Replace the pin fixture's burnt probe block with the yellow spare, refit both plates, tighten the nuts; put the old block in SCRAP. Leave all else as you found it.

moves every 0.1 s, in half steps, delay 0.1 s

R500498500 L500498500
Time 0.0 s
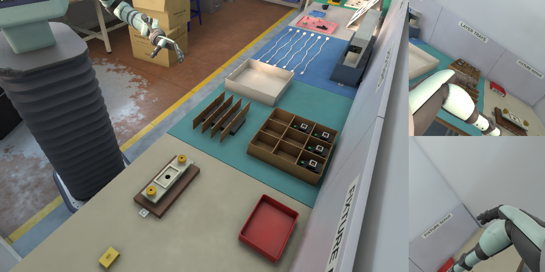C546 R393578367599512489489496401081t513490603i518589604m503590605e290611404 L472609459490523403401494509081t513510603i518411604m503411605e406597559

B504501502
B513504506
B526509511
R510502491 L508502491 B538514516
B548517521
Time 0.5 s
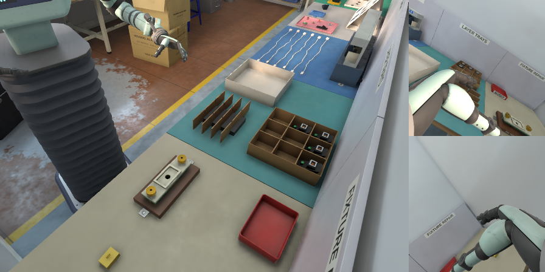C546 R401578365599512491491496400081t513490603i518589604m503590605e296612399 L477608458492522403400495507081t513510603i518411604m503411605e409597556

B554519524
B557520525
B557520524
B553518523
B546516520
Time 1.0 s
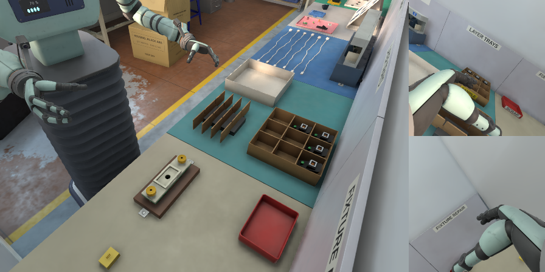C546 R440579352599513500500497400081t513490603i518589604m503590605e329611379 L508610452501523403400494498081t513510603i518411604m503411605e428597545

B537513516
B525509511
B512504506
hold
L489492504
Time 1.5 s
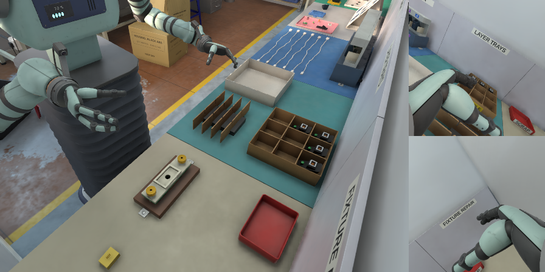C546 R459579348599513505505497400081t513490603i518589604m503590605e349612368 L522610451505523403400494493081t513510603i518411604m503411605e439597540

hold
hold
hold
hold
hold
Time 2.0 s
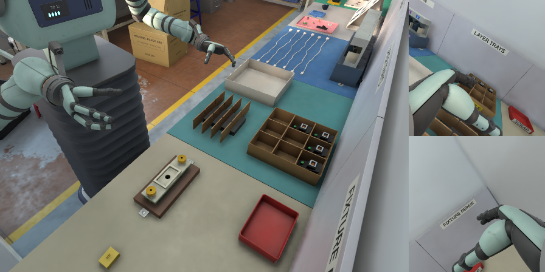C546 R457578349599512504505496400081t513490603i518589604m503590605e349611368 L521609451505523403400494493081t513510603i518411604m503411605e439597540

hold
hold
hold
Lm500502500
Li498500500m500517498
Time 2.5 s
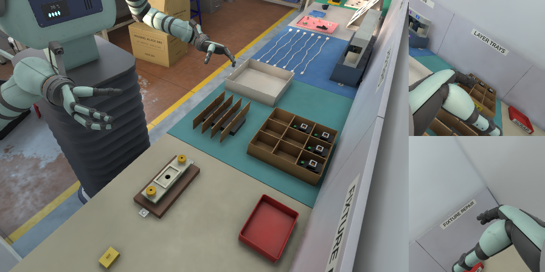C546 R457578349599512504505496400081t513490603i518589604m503590605e349611368 L520609451505523403400494493081t513510603i518411604m503411605e439597540

Li496500500m500540486
Li495500500m501548466
Lm502536461
Lm502516470
hold
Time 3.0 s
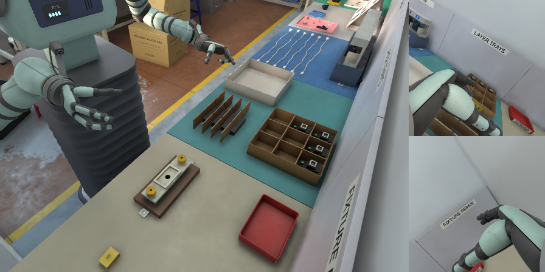C546 R457578349599512504505496400081t513490603i518589604m503590605e349611368 L520609451505523403400494493061t513510603i513412604m505462571e439597540

hold
hold
Rm500498500
Ri498500500m500483498
Ri496500500m500460486
Ri495500500m501452466
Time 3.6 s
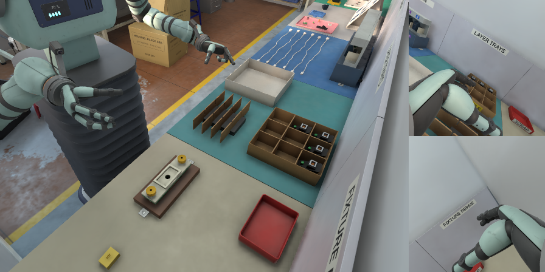C546 R457578349599512504505496400081t513490603i517589604m503580605e349611368 L520609451505523403400494493060t513510603i513413604m505464563e439597540

Rm502464461
Rm502484470
hold
hold
R504506492498502507500t500501500i500499500 L497500490503504497500t500499500i500501500
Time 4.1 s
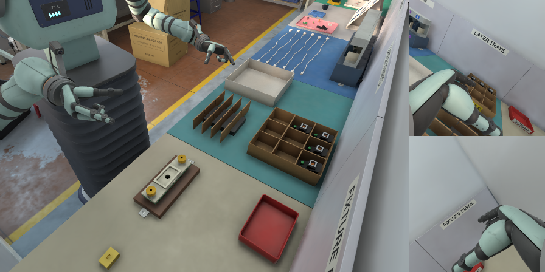C546 R457578349599512504505496400060t513490603i513587604m505536563e349611368 L520609451505523403400494493060t513510603i513413604m505464563e439597540

R508518485494502515500t500506501i500493501 L492502482508508493500t500494501i500507501
R511528475491502524500t500512501i500488501 L490502470511514490500t500488501i500512501
R513536470489502531500t500515501i500490500 L487504460515518487500t500485501i500510500
R513540470488500533500t500513500e512482460 L486506458517520486500t500487500
R513542475488498535500t500505500i500495499e512480458 L484506459517520486500t500495500i500505499
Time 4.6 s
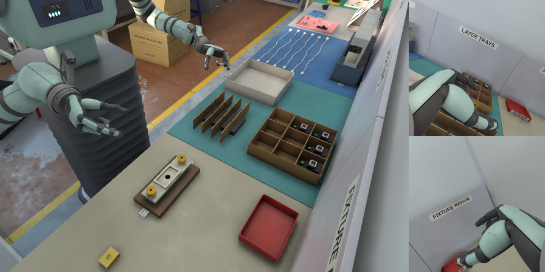C546 R460586343595532501505490401040t513502605i513574606m505536563e351610363 L518611444497532405400503505041t513498605i513426606m505464563e444597539

R512540477488496535500t500505500i500498500 L484504459516520484500t500495500i500502500
R511538482490492535500t500501500i500501500 L484504459516520484500t500499500i500499500
R511536484490490533500t501515499i501489499m500500498 L483506459517518486500t501485499i501511499m500500498
R510536486490488533500t500501500i500499500m500500499 L482506458517518486500t500499500i500501500m500499500
R506536487492486532500t501514499i501487499e510472461 L484504457517520486500t501486499i501513499m500500499
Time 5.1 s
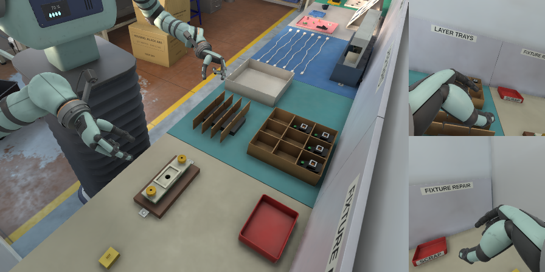C546 R463599338580560502516482403027t513512604i513567605m505536562e355604353 L513614433486547413404515524027t513488604i513433605m506464562e454599537

R508534491492484532500t499495500i499504500m500500501e510468461 L484504459517520486500t499505500i499496500m500500501
R508530493493482530500e514470464 L484506459517520486500
R507528496493480530500e512470467 L484506459517520486500
R504528499492478528500e512470467 L483504459517520486500
R504526499492476526500 L483502459516520484500
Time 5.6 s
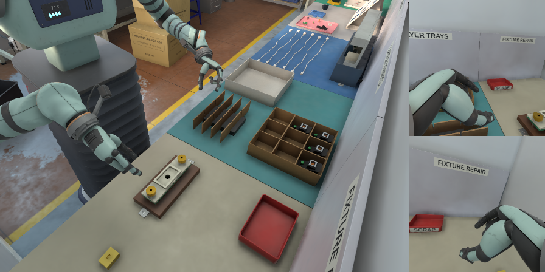C546 R465609336558581507537481409030t513510604i512569605m505536562e358597344 L509617421478563425413522544030t513490604i512431605m506464563e465600531

R504526501494474525500 L483504459516518484500
R503522503495474525500 L483504459517518486500
R503520503495474523500 L482504458517520486500
R504518505494472519500 L482504458517520486500
R502518506494470519500 L483506459517520486500
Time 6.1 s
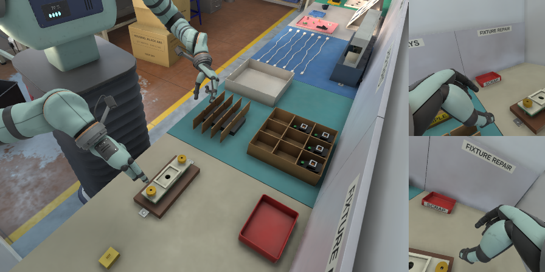C546 R466617336536593513562487422031t512509604i512570605m505536563e362589336 L505619410475577441426525563031t512491604i512430605m506464563e476601522

R502516508493468517500 L481504460517520486500
R502514508492468515500 L481504460516518484500
R502512508492468515500 L482506458514518485500
R501512510494466513500 L482506458515520487500
R502512508494466513500 L481504460517520486500
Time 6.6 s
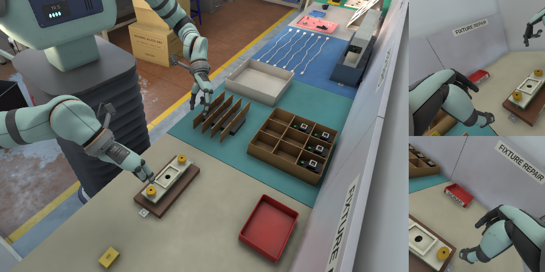C546 R466622338517598514583494445031t512509604i512570605m505536563e366582331 L500622399477588457442523578031t512491604i512430605m506464563e486601510

R502510508493466511500 L480504458517520486500
R503508510494466508500 L482506458517520486500
R503506510494466506500 L480506458516518484500
R503504510493466504500 L481506460516518484500
R503506510493466504500 L481506460517520486500
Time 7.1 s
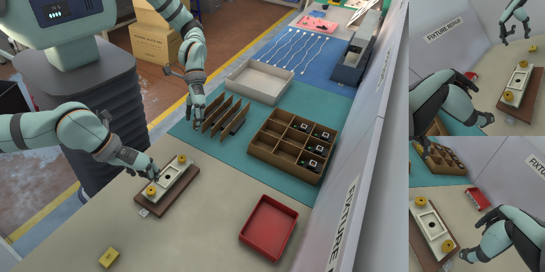C546 R467626340504599510597499475031t512509604i512570605m505536563e370577329 L495625387484596476460516590031t512491604i512430605m506464563e494599494

R503504510493464504500 L480504458517520486500
R505504509492464502500 L482506458517518486500
R504504507492466501500 L481506460515518487500
R504504507493468498500 L482506464513518487500
R502504508493472498500 L483504468513516487500
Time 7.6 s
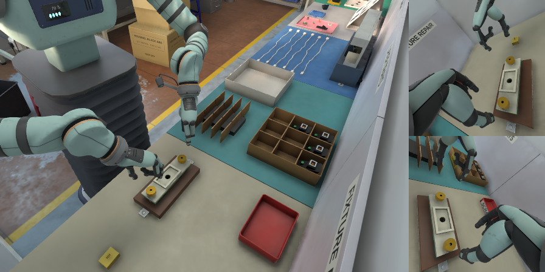C546 R468628342499600504600500508031t512509604i512570605m505536563e373573327 L491628376494600493479506598031t512491604i512430605m506464563e498596477

R502502506496478499500 L488502475510512491500
R501500504496486499500 L491500484506508494500
R499498504497492499500
L498496501
hold
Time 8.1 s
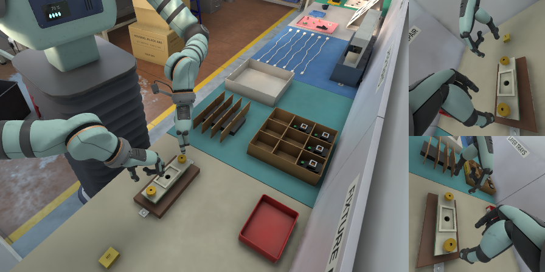C546 R469629343500600500597500523031t512509604i512570605m505536563e375573327 L489629371500600500488500599031t512491604i512430605m506464563e499593467

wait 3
R499494503 L499496503
hold
hold
L499496503
hold
hold
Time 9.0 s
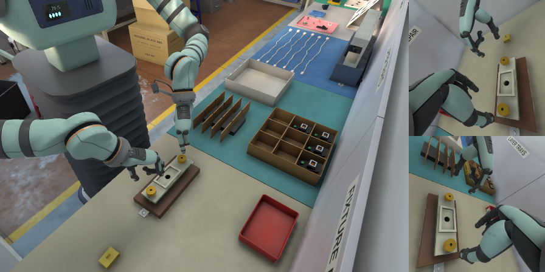C546 R469629343500600500597500523031t512509604i512570605m505536563e375573327 L489629371500600500487500599031t512491604i512430605m506464563e499593467

R499496503 L499496503
R499494503e504498494 L499494503e503508497
Re503504491 Le506516494
Re503512489 Le510522492
Re503514489 Le514522491
Re502518487 Le516524491
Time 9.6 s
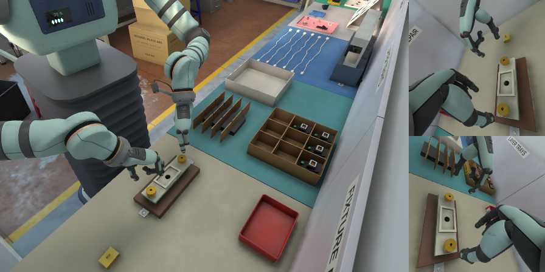C546 R469629343500600500597500523031t512509604i512570605m505536563e375574326 L489629371500600500487500599031t512491604i512430605m506464563e500596466

Re502520487 Le517526488
Re503518484 Le517528486
Re503518484 Le518526486
Re504518486 Le518524486
Re505518488 Le517522486
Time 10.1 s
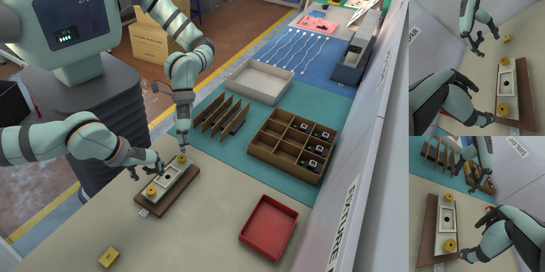C546 R469629343500600500597500523031t512509604i512570605m505536563e375579322 L489629371500600500487500599031t512491604i512430605m506464563e504604464

Re505514490 Le513520487
R499498503e506512492 L499498503e511516490
Re504510494 Le508510491
L498498501
hold
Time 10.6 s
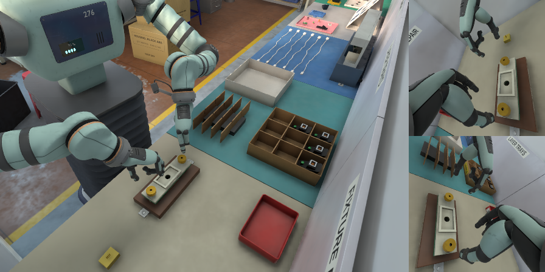C546 R469629343500600500597500523031t512509604i512570605m505536563e375582319 L489629371500600500487500599031t512491604i512430605m506464563e508609461

hold
hold
hold
hold
Re502534508
Re503572522
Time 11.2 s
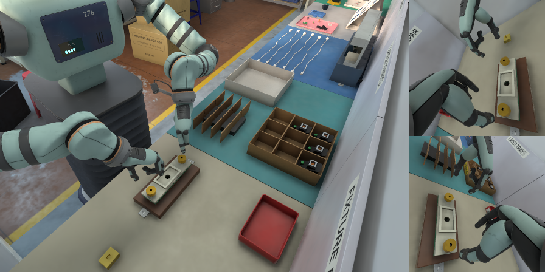C546 R469629343500600500597500523031t512509604i512570605m505536563e375582319 L489629371500600500487500599031t512491604i512430605m506464563e508609461

Re507590534
Re512592542
Re519592553
Re526588561
Re533582569
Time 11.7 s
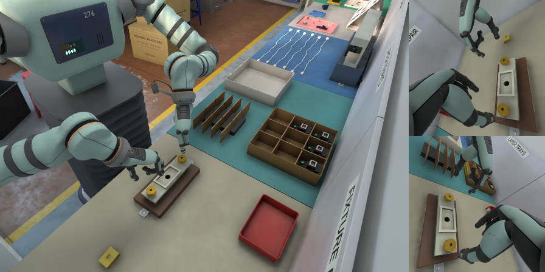C546 R469628343500600501597500523031t512509604i512570605m505536563e377605328 L489629371500600500487500599031t512491604i512430605m506464563e508609461

Re541576575
Re541558569
R499500503
hold
hold
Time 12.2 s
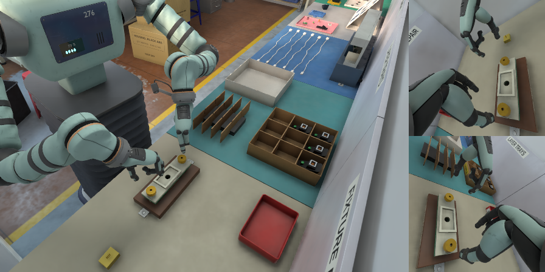C546 R469629343500600501597499523031t512509604i512570605m505536563e384621344 L489629371500600500487500599031t512491604i512430605m506464563e508609461

hold
R499510503e504510511 L497512503
R497526505 L497526505
R497536505 L496536508
R497542505498500501500 L496544508
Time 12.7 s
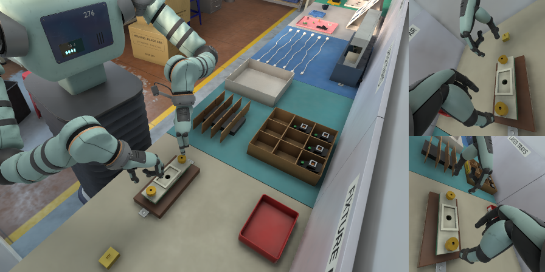C546 R469632343500600500597500523031t512509604i512570605m505536563e384623346 L489632372500600500487500599031t512491604i512430605m506464563e507611462

R497544505 L497546505
R497544503 L499542503
R499538503 L498536501
R499530503 L499530503
R498514501 L499516503
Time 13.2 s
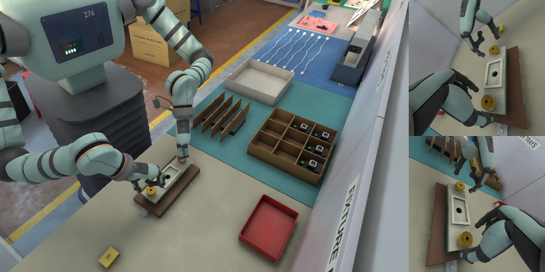C546 R468644343500600500597500523031t512509604i512570605m505536563e381628352 L488644372500600500487500599031t512491604i512430605m506464563e503616466

hold
hold
hold
R499500503500530500500t500506500i500495500e501514523 L498498501500538500500t500494500i500505500
R499502503500560500500 L498500501500576500500
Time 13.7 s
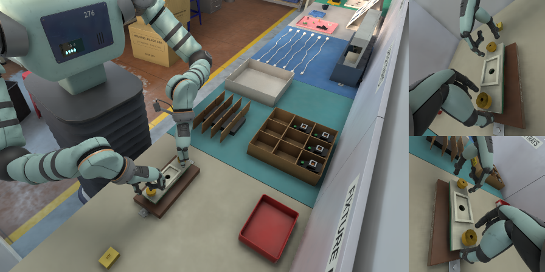C546 R468646343500600500598500520031t512509604i512570605m505536563e381628352 L488646372500600500491500600031t512491604i512430605m506464563e503617466

R499500503500570500500t500506500i500495500 L500500500500590500500t500494500i500505500e527464487
R499500503500570500500t500506500i500493500 L500500500501590502500t500494500i500507500
R499502503498570501500t500510500i500489500e509514535 L497500499499590503500t500490500i500511500
R499502503498568501500t501503500i501496500e513506519 L497500499498590501500t500497500i501505500m500500499
R496500501500568500500t500499500i500498500e515500506 L497498499500590500500t500501500i500502500m499500500
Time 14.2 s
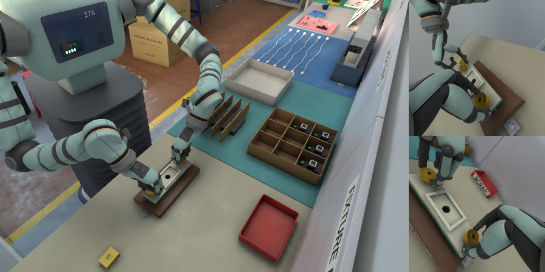C546 R468647344499600500590500456015t513519604i512559606m506536563e381634364 L488648372500600500568500573016t513480604i512441606m506464563e509608461

R499498503500558500500t501500500i500497500e516494493 L498496501500578500500t500497500i500501500
R501496502500496500500t500508499i501490498m500500499 L498494501500508500500t500496499i500506499
R499496503500428500500t501515497i502484496m500500497e458464417 L497496503500432500500t501489498i501512497m500500498e505522549
R497496503500398500500t501516496i503483495 L497498505500400500500t501485496i502517495m501500497
R496496501500392500500m500500497 L499496503500394500500t502485496i502517495e498528559
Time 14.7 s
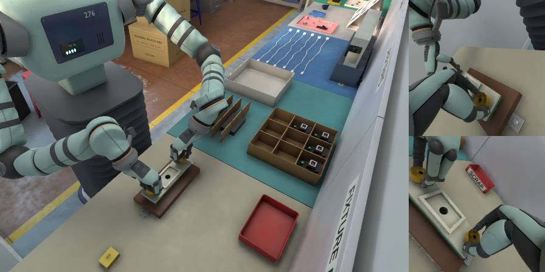C546 R468648344499600499592501461012t514521604i513556605m506536561e379631356 L488648372500600501573499569012t512478604i513444605m505464561e509606457

R497496499502392499500t500515496i502483495m500500497e491450434 L499496503500392500500i503517495m500500497
R497494499502392499500i502483494 L497496503498392501500m500500497
R497494499501392497500m500500497e533456460 L497498503497392499500e459548505
R499494498503392497500 L496498501499392498500t504486496m500500497
R499494498504392499500e571458479 L496496501499392498500
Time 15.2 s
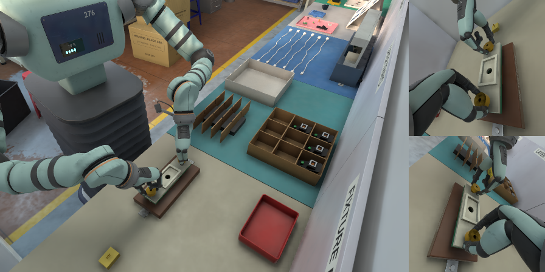C546 R468648344499600499582502557012t515522604i513555605m506536557e378618339 L488648372500600501481499598011t511477604i513444605m505464557e504615466

R499494498502390499500t499511497i501488496m500500498 L498496501499392498500t503489497i501513496
R500494500501390497500t499504499i500496499m500501500 L496498501500392500500t501496499i500504499m500500501e399550440
R500494500501406497500t500499500i500501500m500500501 L496496501499406498500t499500500i500499500e407532442
R502494499502482499500t500499500 L496496501499480496500t500501500i501498500
R501494502500562500500t500498500i501501500 L498498501499560498500t500502500
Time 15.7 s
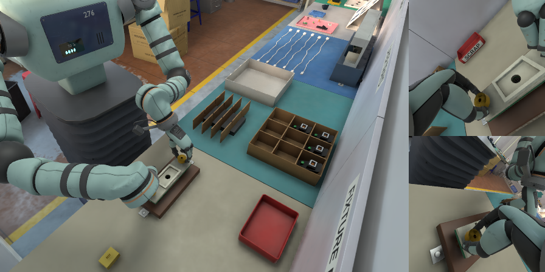C546 R468648343500600500509500600014t515521604i513558605m506537556e398606336 L488647372499600500412499548013t510478604i513442606m505464556e482628453

R499496504500598500500t499497500i500501500 L499496503500600500500t500502500i500498500
R501496502499606498500t499495500i500503500m500500501e421546511 L499496504500608500500t500505500i500496500m500500501
R500496500499608498500i499504500m500500503 L501496504498608501500t501505500i499496500m500500503
R498496501499606498500t498498500m500500504e440540524 L501494502499608503500t502504500m500500504e559444527
R498496501499606498500m500500504 L500494500499608503500t502501500m500500504
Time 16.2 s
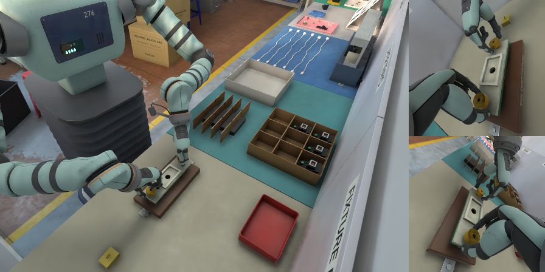C546 R468648344499600499585502553020t514516604i513562606m506536558e381615337 L488648372501600501485499599020t511483604i513438605m505464558e504615465

R501496502502606499500t499503500i500496500m500500503e478542541 L500494500499606503500t501496501i500503500m500500503
R501498502500606500500t499506500i500494500 L502494499499606503500t501495501i500505500
R499498503498606501500i500494500 L502496499499608503500t500495500i500505500e502474447
R498498501498608501500t500504500i500495500e541550579 L500496500499608503500t500495500i500506500
R498498501498594501500t500501500i500496499 L498494501498592501500t500496499i500504499
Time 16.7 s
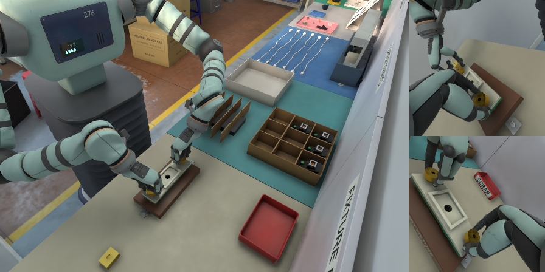C546 R468648344499600500590501457014t512521604i513558606m506536562e376627349 L488648372500600501576499565015t513480605i513441606m505464562e512603460

R499496503498518501500t501507498i501491497m500500499 L498494501500516500500t500491498i501509498m500500499
R499498504498436501500t502514496i502486495m500500497 L496496501500436500500t501485496i502515496m500500497
R497498503498400501500t501516495i502485495 L497496503500400500500t502484495i503517495
R496496501500392500500i502485496m500500497 L497496503500394500500t503483495m500500497e504520558
R498496501502390499500m500500497 L497496503498392501500t504484495i502516495m500500497
